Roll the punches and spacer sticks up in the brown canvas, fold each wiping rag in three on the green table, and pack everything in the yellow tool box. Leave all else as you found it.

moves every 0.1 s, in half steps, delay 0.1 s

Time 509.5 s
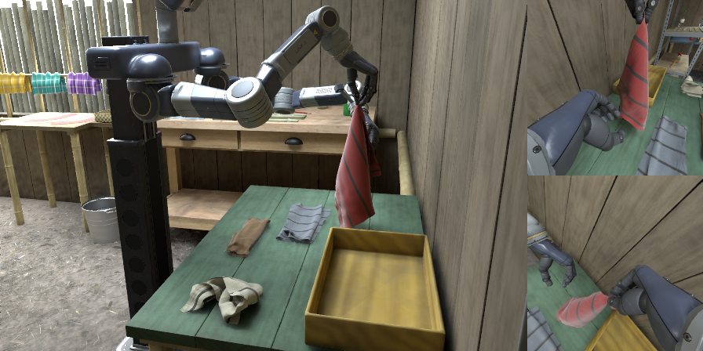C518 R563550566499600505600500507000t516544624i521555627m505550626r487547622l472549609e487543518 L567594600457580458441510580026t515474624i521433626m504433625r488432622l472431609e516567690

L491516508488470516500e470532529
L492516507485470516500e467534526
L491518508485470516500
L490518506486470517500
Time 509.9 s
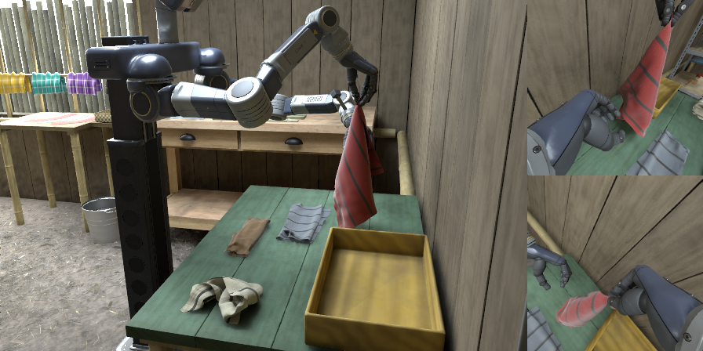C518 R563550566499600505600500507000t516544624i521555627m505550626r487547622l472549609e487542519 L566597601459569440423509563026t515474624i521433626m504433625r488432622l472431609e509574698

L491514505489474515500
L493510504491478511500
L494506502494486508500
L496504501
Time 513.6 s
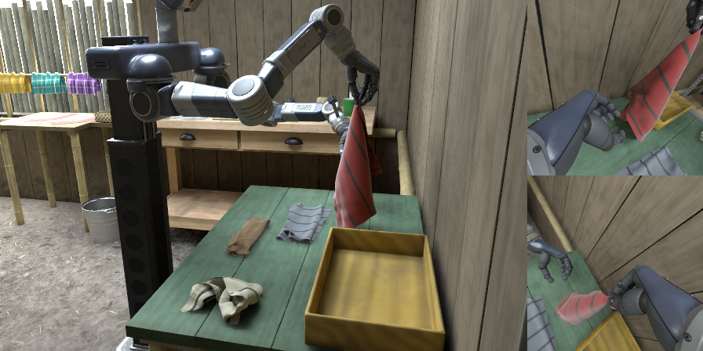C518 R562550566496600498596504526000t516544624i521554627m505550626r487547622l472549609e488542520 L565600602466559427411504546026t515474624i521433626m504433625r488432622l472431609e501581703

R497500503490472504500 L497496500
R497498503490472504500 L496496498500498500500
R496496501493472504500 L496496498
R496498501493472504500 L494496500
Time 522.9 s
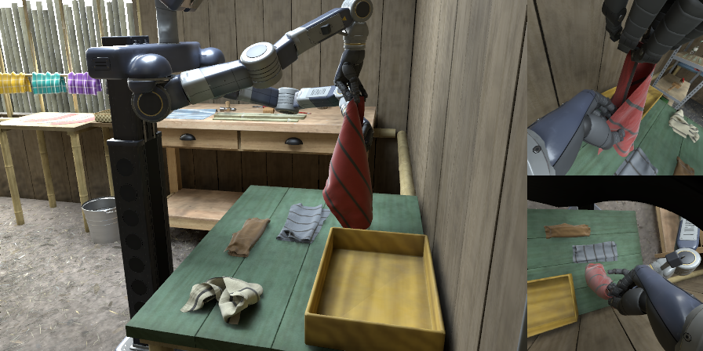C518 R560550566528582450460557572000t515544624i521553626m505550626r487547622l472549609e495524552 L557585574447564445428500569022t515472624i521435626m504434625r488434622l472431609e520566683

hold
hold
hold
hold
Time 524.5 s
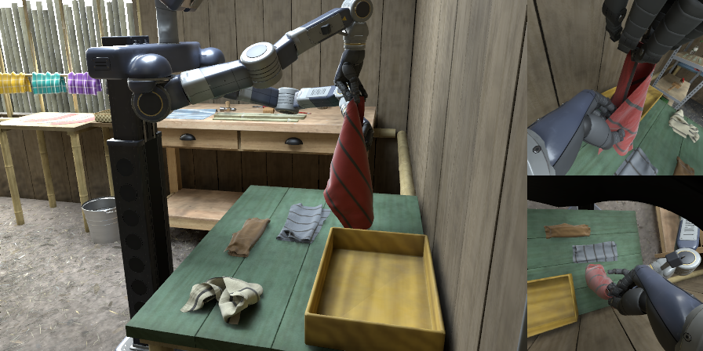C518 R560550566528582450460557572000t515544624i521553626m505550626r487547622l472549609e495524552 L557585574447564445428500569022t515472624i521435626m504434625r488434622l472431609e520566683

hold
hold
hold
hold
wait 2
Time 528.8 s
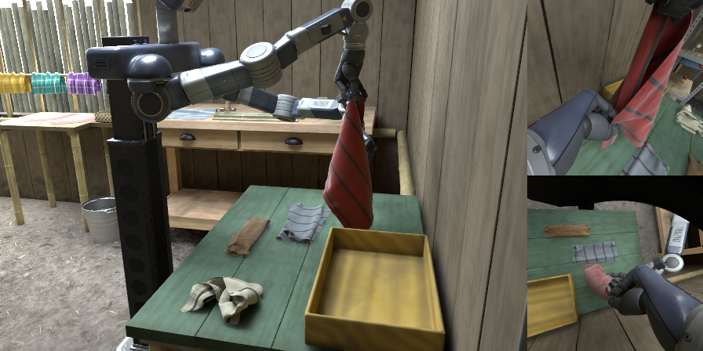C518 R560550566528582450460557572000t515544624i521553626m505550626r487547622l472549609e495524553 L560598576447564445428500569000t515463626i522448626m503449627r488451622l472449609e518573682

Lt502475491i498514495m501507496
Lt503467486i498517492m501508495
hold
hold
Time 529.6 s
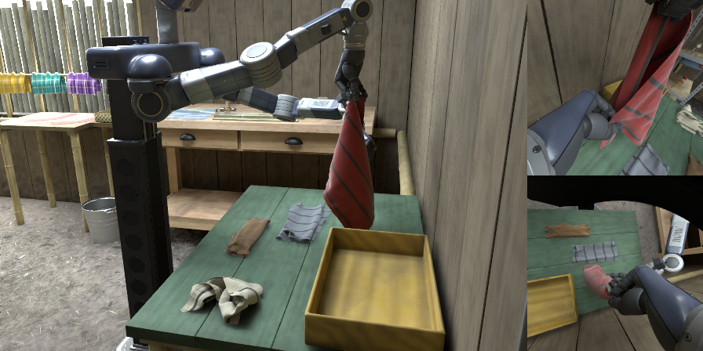C518 R560550566528582450460557572000t515544624i521553626m505550626r487547622l472549609e495524553 L560598576447564445428500569000t515460625i520447626m503450626r488453622l472451609e518573682

hold
hold
hold
hold
hold
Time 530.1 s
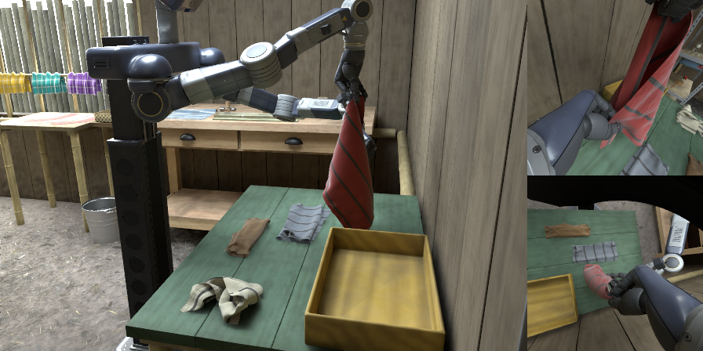C518 R560550566528582450460557572000t515544624i521553626m505550626r487547622l472549609e495524553 L560598576447564445428500569000t515460625i521447626m503450626r488453622l472451609e518573682

hold
R496500498
R497502497 L498498501
R499510493 L501498504
R501516486 L504496510
R504518483502506499500 L506494516
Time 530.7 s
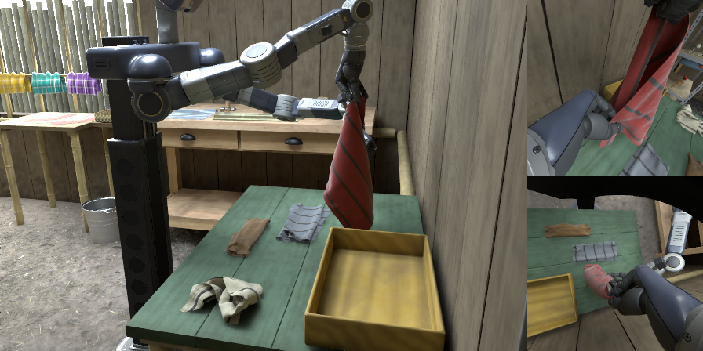C518 R560551566528582450460557572000t515544624i521553626m505550626r487547622l472549609e495525552 L560597577447564445428500569000t515460625i521447626m503450626r488453622l472451609e518573682

R504518486504512499500 L509492519
R502512490506518498500 L510490523
R502506493507524496500 L511490525
R500504494509526495500 L510490526
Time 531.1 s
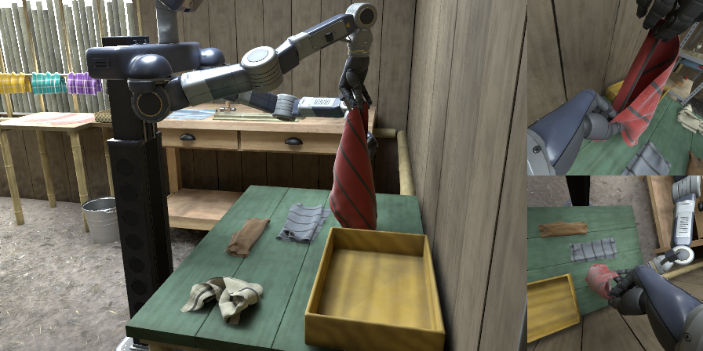C518 R562554563525583450467556576000t515544624i521553626m505550626r487547622l472549609e495527550 L563596580447564445428500569000t515460625i521447626m503450626r488453622l472451609e517573683

R499504496509528495500e497504479 L511490525
R499504496509528495500 L511488525
R500502494509526495500 L511486522
R500502494509526495500 L510486521
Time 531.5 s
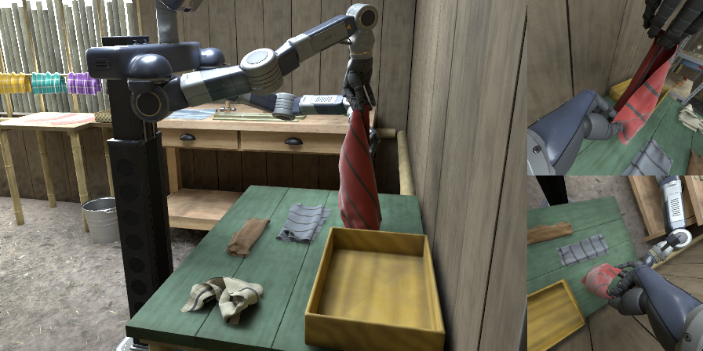C518 R563555562517586451487551585000t515544624i521553626m505550626r487547622l472549609e495528544 L566594587447564445428500569000t515460625i521447626m503450626r488453622l472451609e517572685

R500502494509528495500 L511482519
R500504494509528495500 L511480519e507482502
R500504494509526495500 L513478518
R502504493509526495500 L513480518
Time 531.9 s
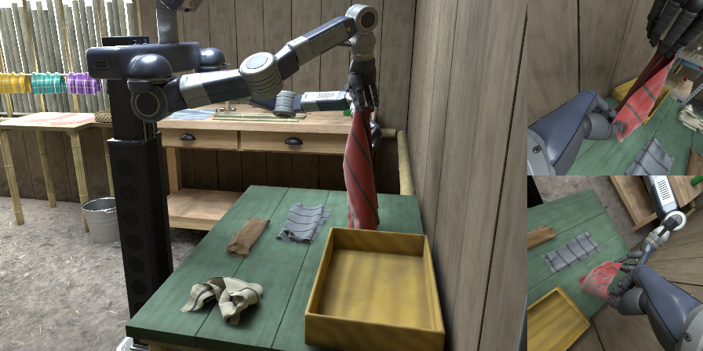C518 R563556562511588454505546589000t515544624i521553626m505550626r487547622l472549609e495530541 L569591591447564445428500569000t515460625i521447626m503450626r488453622l472451609e517570686

R500502494509528495500 L512478516
R500502494509528495500 L512480516
R500504494509526495500 L512480516
R502504493509526495500 L512478516
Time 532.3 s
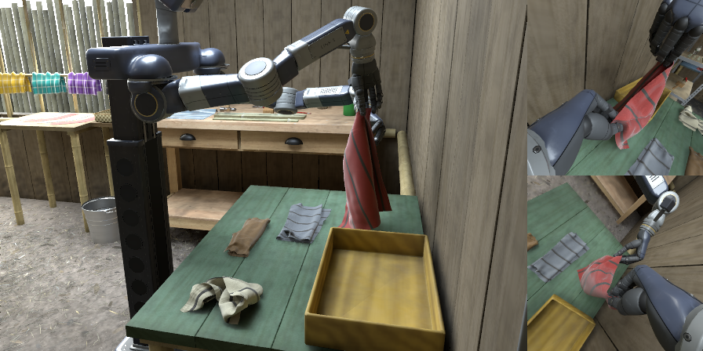C518 R564557561505591458525540588000t516543624i521553626m505550626r487547622l472549609e494533536 L572587595447564445428500569000t515460625i521447626m503450626r488453622l472451609e518567687

R500502494509528495500 L512478516
R500502494509528495500e496506480 L510480515503498497500
R502504496509526495500 L508480512506498495500
R502504493509526495500 L505480509510496494500
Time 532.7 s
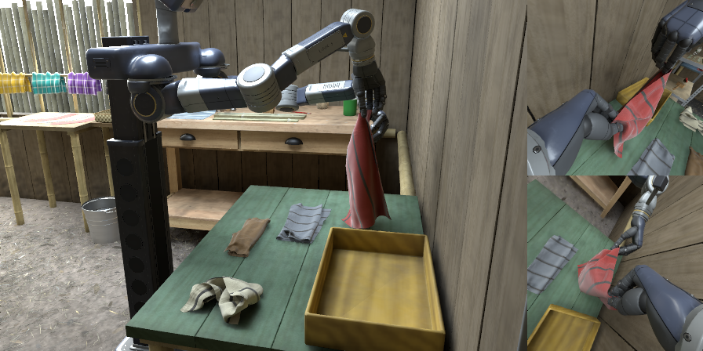C518 R565558560500593464544533584000t516543624i521553626m505549626r487547622l472549609e493536531 L575582598448565445428500569000t515460625i521447626m503450626r488453622l472451609e519564687

R500504494509528495500 L504480505513494491500
R500502494509528495500 L503480503515494490500
R500502494509526495500 L503480503516494488500
R500502494509526495500 L501480502516494488500
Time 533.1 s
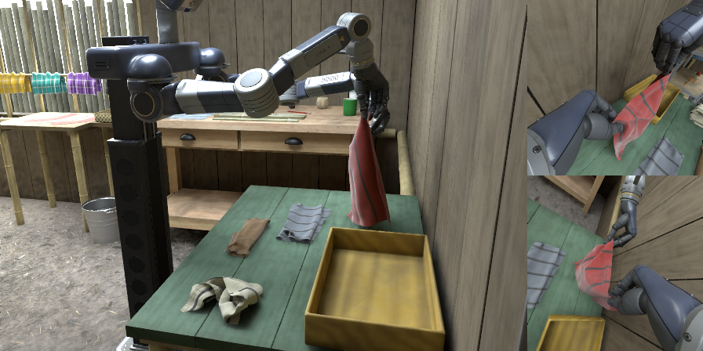C518 R566559559497595470561526575000t516543624i521553626m505549626r487547622l472549609e491539527 L577579600454573449425499566000t515460625i521447626m503450626r488453622l472451609e520558688

R500504494509528495500 L501482502516492488500e502460506
R502502493509528495500 L503482500518492487500
R500502494509526495500 L502480499518494487500
R500504494509526495500 L500482500516494488500
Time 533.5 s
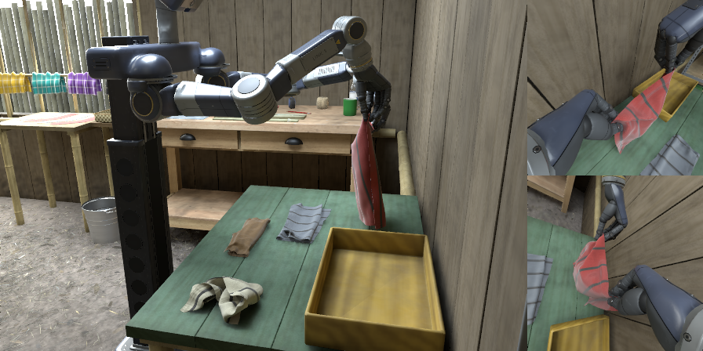C518 R567560558495598479578518560000t516543624i521553626m505549626r487547622l472549609e489542523 L579575601465584458421497561000t515460625i521447626m503450626r488453622l472451609e520548690

R499504493509528498500 L501482502516494488500
R500502494507528496500e494508490 L501482502516494488500
R500502494509526495500 L502482499516494488500
R500504494509526495500 L502482499518494487500
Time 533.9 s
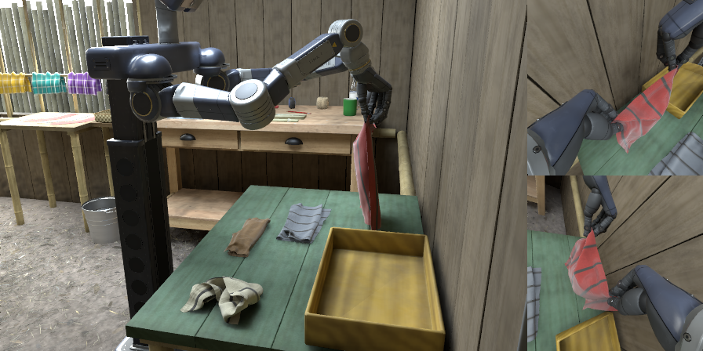C518 R568561557494599485588513546000t516543624i521553626m505549626r487547622l472549609e488544521 L580572601473590467418497558000t515460625i521447626m503450625r488453622l472451609e520543690

R500504494509528495500 L500482500518492487500
R500504494509528495500 L501482502516492488500
R500504494509526495500 L501482502516494488500
R500502494509526495500e495504491 L501482502516494488500
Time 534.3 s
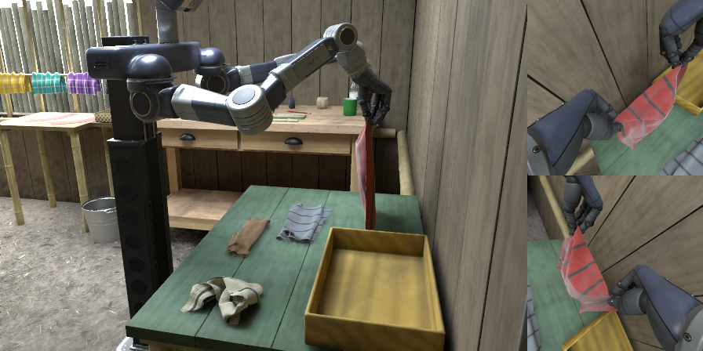C518 R568562556495600493596507528000t516543624i521553626m505548626r487547622l472549609e487547518 L581569602483596477415497553000t515460625i521447626m503450625r488453622l472451609e520535688

R500502494507528496500 L503482500518494487500
R500502494507528496500 L502484499516494488500e497466484
R499504496509526495500 L500484500514494488500
R499504496507522496500 L501488502511496491500
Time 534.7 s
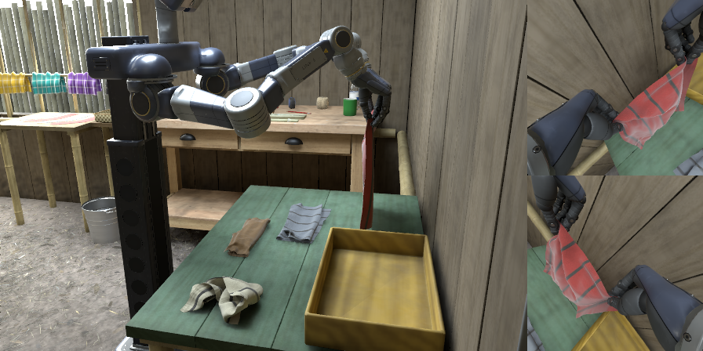C518 R569563555497600500600503508000t516544624i521554627m505548626r487547622l472549609e486548516 L583565602492599489413499549000t515460625i521447626m503450625r488453622l472451609e519527685

R499502496506518498500 L500490500509498495500e504498486
R499500498503512497500 Le506510489
R499500498502506499500 L498498501502498499500
Le505510496
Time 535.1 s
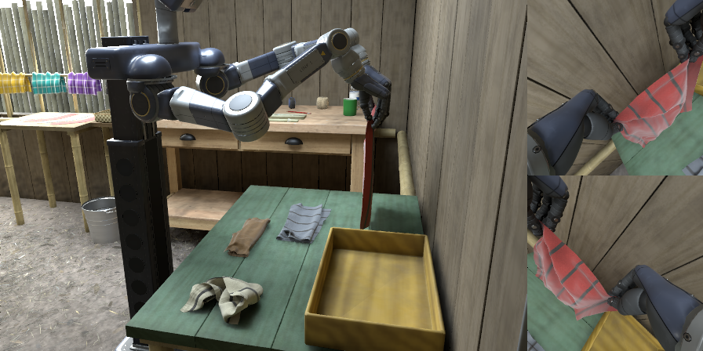C518 R570564555500600505600500494000t516544624i521554626m505548626r487547622l472549609e485550516 L583563603497600495412499547000t515460625i521447626m503450625r488453622l472451609e520526683

hold
hold
hold
hold
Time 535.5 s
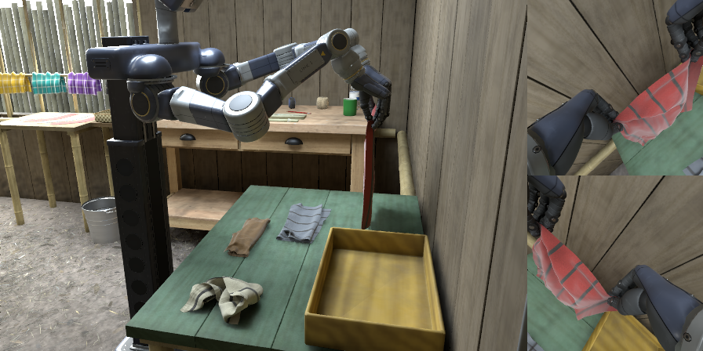C518 R570564555500600505600500494000t517544624i521554626m505548626r487547622l472549609e485550516 L584564603497600495411500546000t515460625i521447626m503450625r488453622l472451609e520527684

hold
R500498503
L497498503
hold
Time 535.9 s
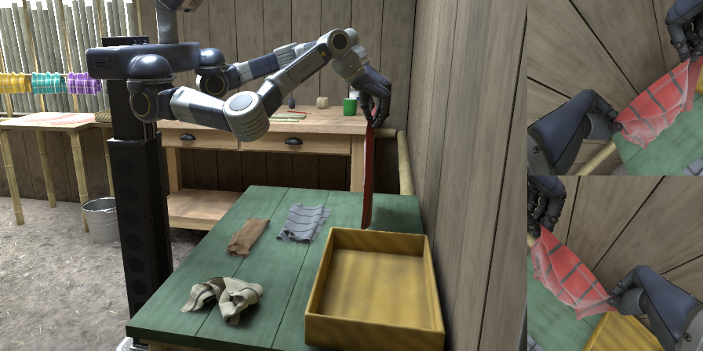C518 R570564555500600505600500494000t517544624i521554626m505548626r487547622l472549609e485550516 L583564603497600495411500546000t515460625i521447626m503450625r488453622l472451609e520526684

hold
hold
hold
R497498500
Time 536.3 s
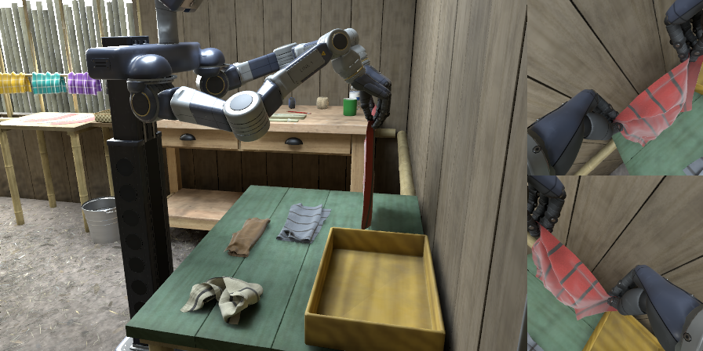C518 R570564555500600505600500494000t517544624i521554626m505548626r487547622l472549609e485550516 L583563603497600495411500546000t515460625i521447626m503450625r488453622l472451609e520527684

hold
hold
hold
hold
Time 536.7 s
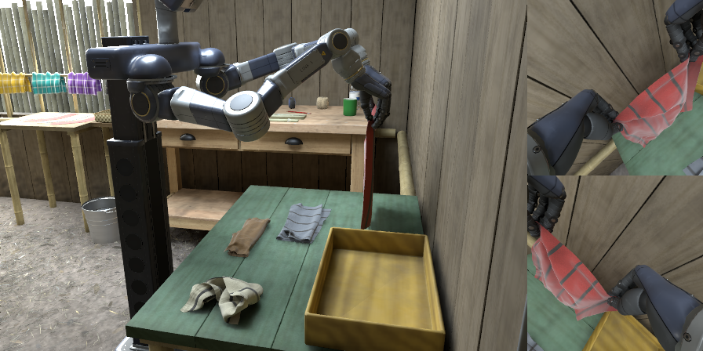C518 R570564555500600505600500494000t517544624i521554626m505548626r487547622l472549609e485550516 L583564603497600495411500546000t515460625i521447626m503450625r488453622l472451609e520527684

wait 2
L499500498
R502498499 L502500499
R509498495 L508504501
R515500493 L516506500
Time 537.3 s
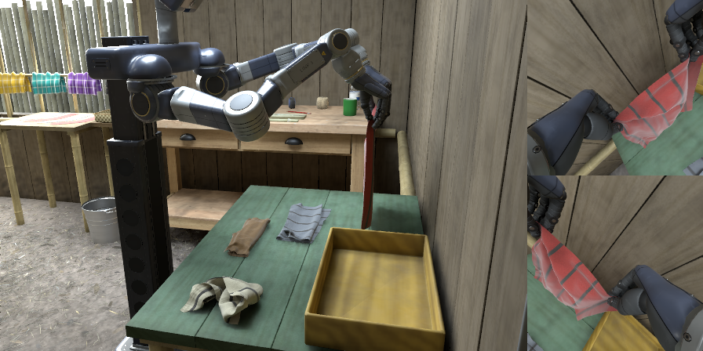C518 R571564555500600505600500494000t517544624i521554626m505548626r487547622l472549609e486550517 L584564603497600495411500546000t515460625i521447626m503450625r488453622l472451609e520527683

R519500489 L523508499
R524500487 L526508499
R521500487 L524508500
R516498491 L520506499
